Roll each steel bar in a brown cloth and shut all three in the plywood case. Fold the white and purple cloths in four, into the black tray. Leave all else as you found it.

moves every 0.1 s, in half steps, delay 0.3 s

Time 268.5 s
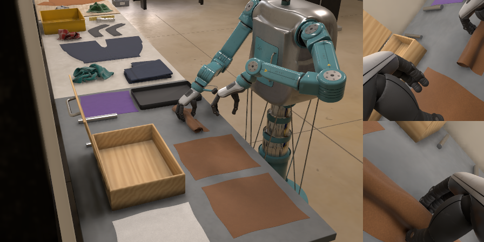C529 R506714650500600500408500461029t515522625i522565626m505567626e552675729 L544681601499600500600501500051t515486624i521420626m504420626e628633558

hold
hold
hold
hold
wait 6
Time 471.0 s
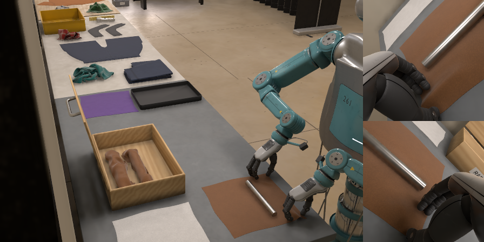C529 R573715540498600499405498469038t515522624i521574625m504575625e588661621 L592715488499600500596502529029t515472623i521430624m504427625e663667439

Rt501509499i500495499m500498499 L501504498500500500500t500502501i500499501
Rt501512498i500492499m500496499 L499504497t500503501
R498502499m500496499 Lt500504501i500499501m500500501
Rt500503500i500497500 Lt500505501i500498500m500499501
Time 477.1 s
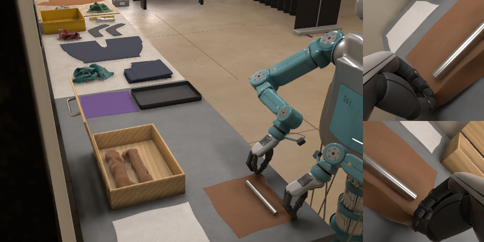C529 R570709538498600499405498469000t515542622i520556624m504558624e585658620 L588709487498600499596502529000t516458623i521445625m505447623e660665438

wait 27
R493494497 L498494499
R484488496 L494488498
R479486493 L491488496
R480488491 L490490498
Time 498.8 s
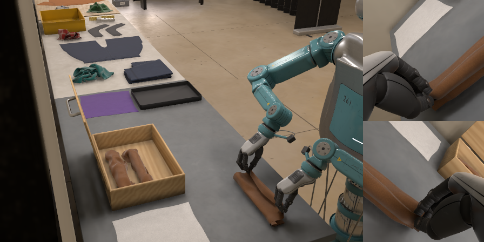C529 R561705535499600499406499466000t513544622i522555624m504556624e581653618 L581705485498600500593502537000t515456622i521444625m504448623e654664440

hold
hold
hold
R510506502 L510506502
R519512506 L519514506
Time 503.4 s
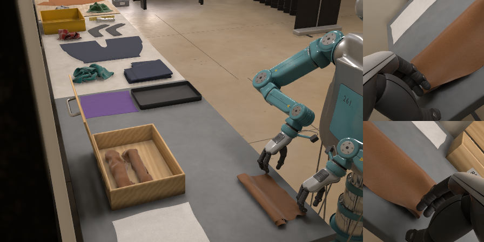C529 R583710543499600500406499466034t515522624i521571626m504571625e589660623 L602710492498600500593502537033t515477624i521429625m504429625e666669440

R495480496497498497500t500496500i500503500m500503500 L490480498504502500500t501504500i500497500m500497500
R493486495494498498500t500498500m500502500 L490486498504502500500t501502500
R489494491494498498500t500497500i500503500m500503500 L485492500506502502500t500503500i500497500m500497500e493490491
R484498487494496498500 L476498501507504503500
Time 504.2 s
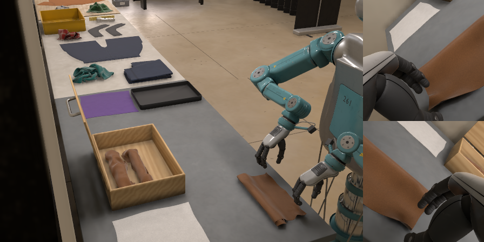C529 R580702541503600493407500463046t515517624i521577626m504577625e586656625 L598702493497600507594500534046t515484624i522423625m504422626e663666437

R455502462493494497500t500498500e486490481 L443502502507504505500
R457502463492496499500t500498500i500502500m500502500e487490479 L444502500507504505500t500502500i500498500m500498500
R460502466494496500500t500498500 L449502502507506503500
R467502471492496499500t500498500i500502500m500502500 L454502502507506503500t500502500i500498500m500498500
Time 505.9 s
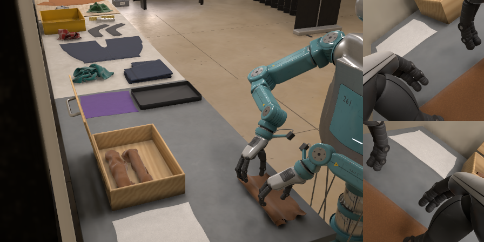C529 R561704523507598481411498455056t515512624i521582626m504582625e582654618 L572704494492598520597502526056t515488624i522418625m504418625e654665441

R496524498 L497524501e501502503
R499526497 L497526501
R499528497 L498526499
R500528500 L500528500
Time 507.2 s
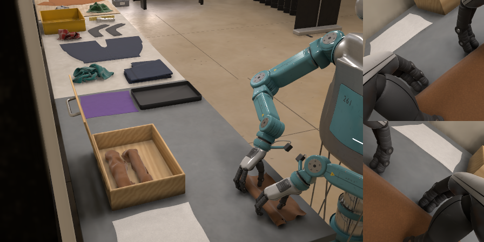C529 R561715522507598481411497455055t515512624i521582626m504582625e585659616 L571714494492598519597503526055t515488624i522418625m504418625e655667443

Rt500504500i500494500m500496501 Lt500497500i500505500
Ri500494500m500496501 Lt500497501i500505500m500504501
Rt500504500i500494500m500496500 Lt500497500i500505500m500504501
Rt500504500i500494500m500495500 Lt500496500i500506500m500504501
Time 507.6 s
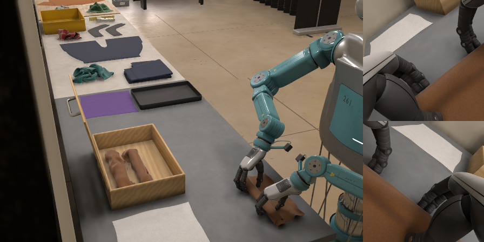C529 R560715522507598480411497455041t515519624i521573626m504577625e584659616 L571715494492598519597503526042t515481624i521426626m504423625e655667443

Rt500504500i500494500m500495500 Lt500495500i500506500m500505500
Rt500504500i500494500m500495500 Lt500496500i500506500m500505500
Rt500504500i500494500m500495500 Lt500496500i500506500m500505500
Rt500505500i500493500m500495500 Lt500495500i500506500m500505500
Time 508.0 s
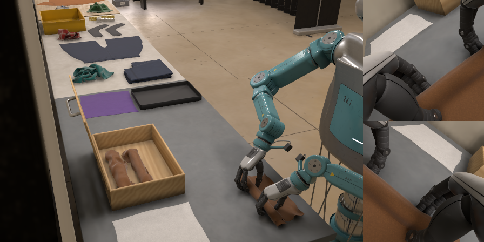C529 R560715522507598480411497455032t515523624i521566626m504573625e584659616 L571714494491598519597503526033t515477624i521433626m504426625e655667443

Rt500505500i500493499m500496500 Lt500495500i500506500m500505500
Rt500506500i500492499m500495500 L502506501t500495500i500507500m500505500
Rt500501499i500492499m500496500 Lt500494499i500503499m500505500
Rt500501499i499497499m500496500 Lt500498499m500505500
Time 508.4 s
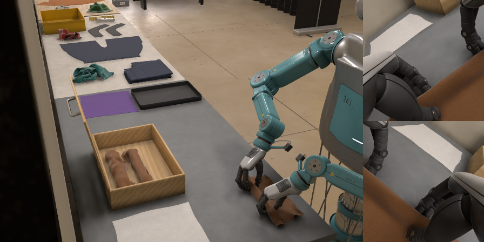C529 R561715522507598480411498455023t515526625i522561626m504567625e584658616 L571714494492598519597503526025t515474625i521438626m504431625e655667443

Rm500495500 Lm500505500
Lm500504500
Rm500496500 Lm500504501
Rm500496501 Lt500498500m500504501
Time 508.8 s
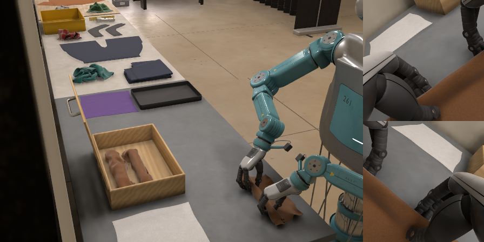C529 R560715522507598480411498455022t515524625i521559626m504562625e584658616 L571714494492598520597503526022t515474625i521438626m504436625e655667443

Rm500495500 Lm500504501
Rm500495500 Lt500498500m500505500
Rm500494500 Lt500491498i500505498m500503498
Rm500494500 Lt502477493i499514495m500507496
Rm500494500 Lt503464486i499521491m500511494
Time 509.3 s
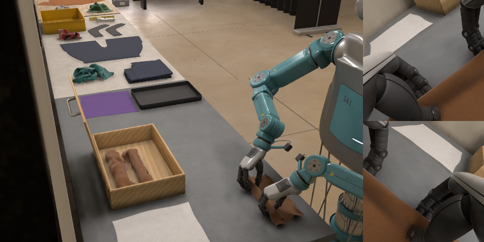C529 R560714522507598480411497455019t515524625i521559626m504558626e584658616 L571714494492598519597503526020t515475625i521440626m504441626e655667443

Rt500510498i500495498m500497498 Lt504462484i498523489m500512494
Rt502525494i499486495m500493496 Li497522490
Rt503537486i499479490m501489493 Lm501511495
Rt504539484i499478489m501487493
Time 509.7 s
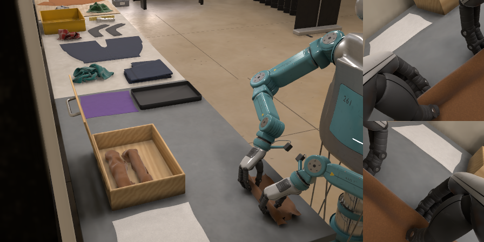C529 R560714522507598480411497455018t515523625i521558625m504554627e584658616 L571714494492598519597503526014t516471624i524442625m504442624e655667443

Ri499477489 Lt502464484m501512495
hold
Rt504538484m500486493
Ri498477489
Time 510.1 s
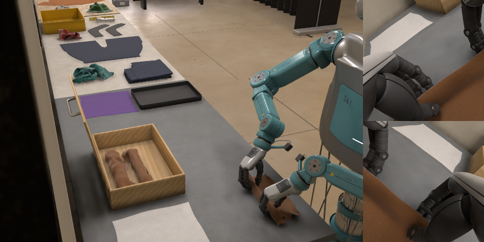C529 R561714522507598480411498455014t516527624i519556625m505555626e584658616 L571715494492598519596503526014t518471624i527442625m504443624e655667443

Rt503539484m499485493
hold
hold
Rt503540483i499476489
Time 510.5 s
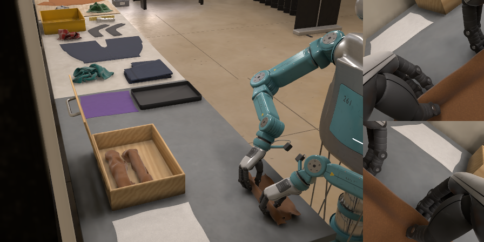C529 R560714523507598480411498455013t517527625i521555625m508554626e584658616 L571714494492598519596503527013t518471624i527443625m505443625e655667443

hold
R502504501 L501504503
L501502503
R502502501 L503500503
R502500501 L503498503
R500498500 L501496503
R500496500 L500494500
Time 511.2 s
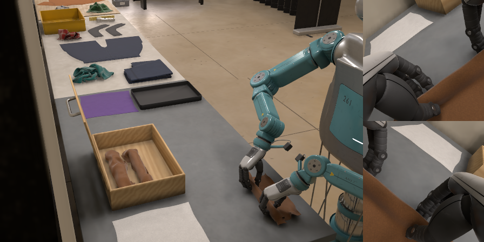C529 R560714523507598480411498455013t517526625i521554625m509554626e584658616 L571714494492598519596502526013t518471624i527443625m505443625e655667443

R501494498 L500492500t502463484i493522490m500513494
R501492498 L500490500
R500490500 L500490500
R500490500 L498490499t503465485m501513494
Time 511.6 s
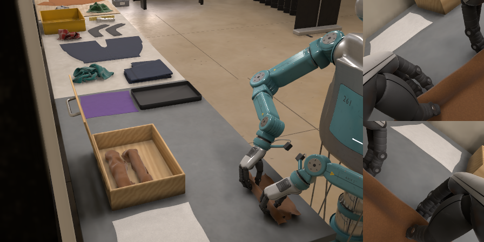C529 R561714523507598481411498455013t517526625i521554625m509553626e584658616 L571714494493598520596502526013t517471624i527443625m505443625e655667443

R500490500t503541483i498475488m496484492 L499488497t502472490i499518493m502511496
R500488500e493490501 L501488498t503469488i499520492m502512495
Lt503465486i499523490m502513494
R499494502 L500496500t504461483i500525489m501514493
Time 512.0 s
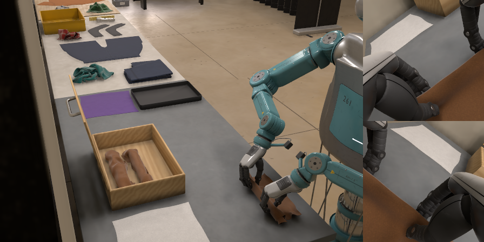C529 R561712522507598481411498455013t517527625i521554626m509554626e584658616 L571712494492598520597502526013t516471624i520442625m503443626e654666443

Lm501514493
Li499525488m500515493
hold
hold
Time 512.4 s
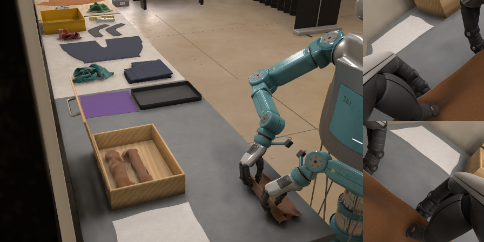C529 R561711522508598481411498455013t517527625i522554626m509554627e583656616 L571711494492598520597502526013t516471625i520443626m505443626e654666442

Lt504459482i498525488
hold
hold
R502494501 L500494500
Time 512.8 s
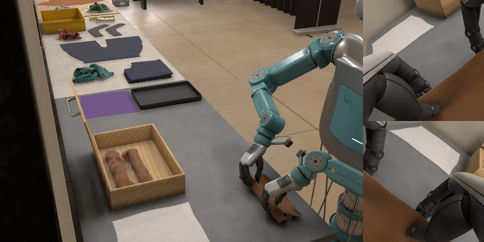C529 R560710523508598481411498455012t517527625i522554626m509554627e583656616 L571711494492598520597502526013t516472625i521444626m502444626e654666442

R502488501 L500488500
R500482500 L500482500
R500482500 L500482500
R500480500 L500480500
R500478500 L500478500
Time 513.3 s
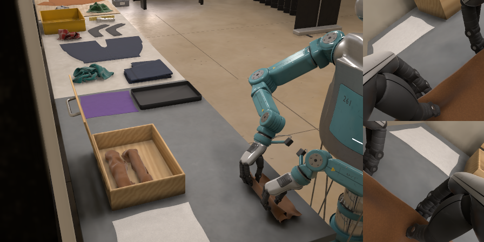C529 R561709523507598481411498455012t517527625i522554626m509554627e583656617 L571709494492598520597502526012t516471625i521444626m502444626e654666442

R500476500 L500476500
R500476500 L500476500
R500474500 L498474499
R500472500 L498472499e488486493
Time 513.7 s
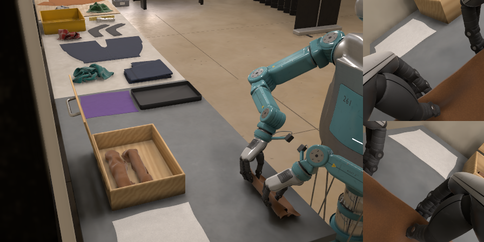C529 R560705523507598481411498455012t517527625i522554626m509554627e582655617 L571705494492598520597502526012t516471625i521444626m502444626e653665441

R498470499 L498470499
R496468498 L496468498i498526487m503515492
R496464498 L496466498
R496464498e487478499 L496464498
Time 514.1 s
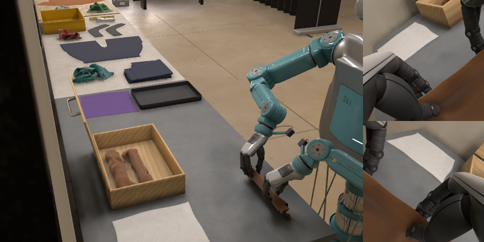C529 R560699523507598481411498455012t517527625i522554626m509554627e581653617 L571699494492598520597502526012t516472625i521444626m502444626e652663440

R496462498 L496462498
R496462498 L496462500
R494458498 L494458500
R494456498 L494456498
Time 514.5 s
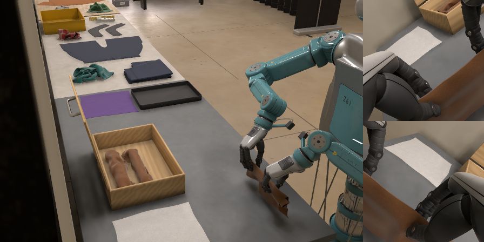C529 R559692522507598481411498455012t517527625i522554626m509554627e579649617 L570692493492598520596502526012t517472625i521445626m509445626e649661439

R494454498 L493454497
R494454498 L493454497
R493452497 L492452499
R493450497 L494452500e478474495
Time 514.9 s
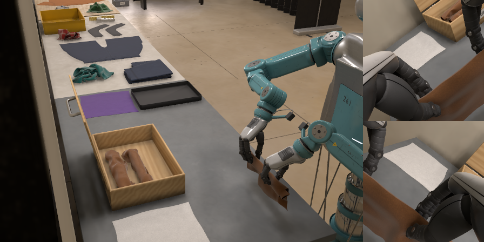C529 R558683522507598481411498455012t517527625i522554626m509554627e576646616 L569684493492598519597502526012t517472625i521445626m509445626e646658439

R493448497 L493448497
R493450497e488470493 L493450497
R496468498e493478497 L496468498
Re496492498 L500488500
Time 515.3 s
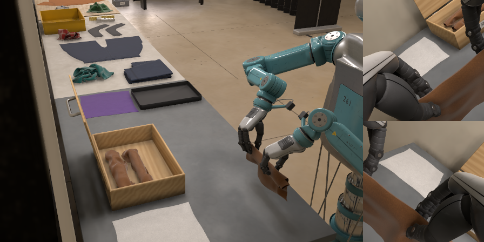C529 R557673521507598481411498455012t517527625i522554626m509554627e574641614 L567674493492598519597502526012t517472625i521445626m509445626e642653439

hold
hold
hold
hold
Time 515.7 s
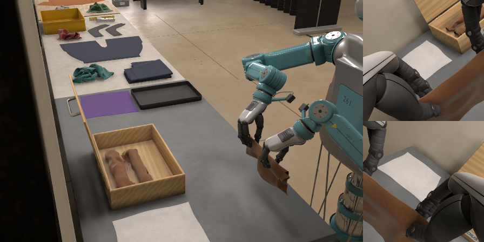C529 R556668521507598481411498455012t517527625i522554626m509554627e573637614 L567668492492598519597502526012t517472625i521445626m509445626e639650438

hold
hold
B502497500
B506491500
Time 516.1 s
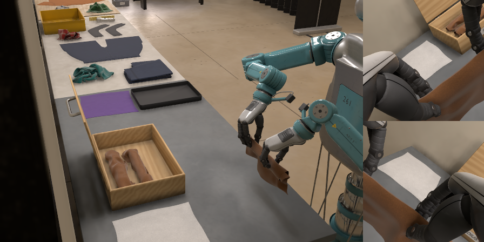C529 R556668521507598481411498455012t517527625i522554626m509554627e572637614 L567668492492598520597502526012t517472625i521445626m509445626e639650438

B512483500
B517475501
B523467501
B527460501
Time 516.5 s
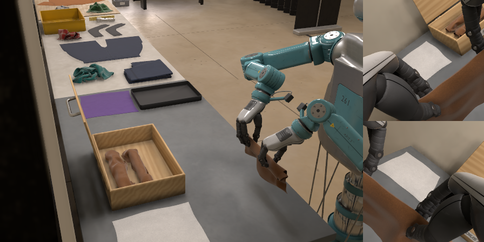C529 R554668522507598481411498455012t517527625i522554626m509554627e571637615 L564668494492598520596502526012t517472625i521445626m509445626e638650439

B531455501
B534451501
B536448501
B536447501
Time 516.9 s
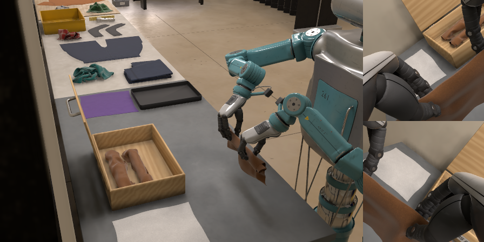C529 R536668535507598481411498455012t517527625i522554626m509554627e552637628 L546668507492598520596502526012t517472625i521445626m509445626e619650453

B536447501
B536448501
B535450501
B532454501
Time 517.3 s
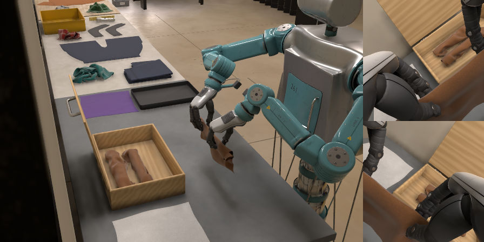C529 R515668550508598481411498454012t517527625i522554626m509554627e534637641 L526668521492598519596502527012t517472625i521445626m509445626e602650466

B528459501
B524465500
B519472500
B514480501
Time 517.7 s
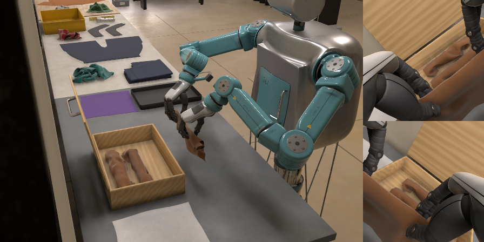C529 R493668565508598481411498454012t517527625i522554626m509554627e511637656 L504668537492598519596502527012t517472625i521445626m509445626e579650482

B508488501
hold
hold
hold
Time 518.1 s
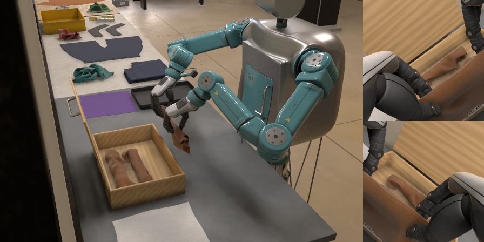C529 R482668573508598481411498454012t517527625i522554626m509554627e498637665 L492668545492598519596502527012t517472625i521445626m509445626e567650491

hold
hold
R500498500
L500498500
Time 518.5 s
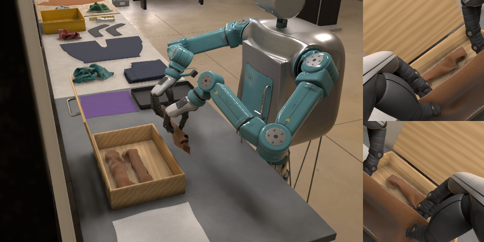C529 R482668573508598481411498454012t517527625i522554626m509554627e497637666 L493668544492598519596502527012t517472625i521445626m509445626e566650491

hold
hold
hold
hold
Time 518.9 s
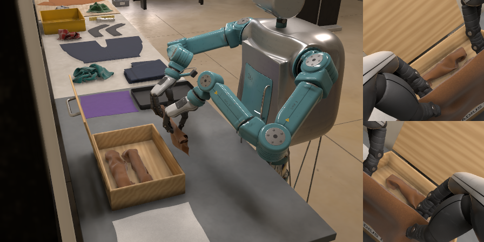C529 R482668573508598481411498454012t517527625i522554626m509554627e497637666 L493668545492598519596502527012t517472625i521445626m509445626e566650491

hold
hold
hold
hold
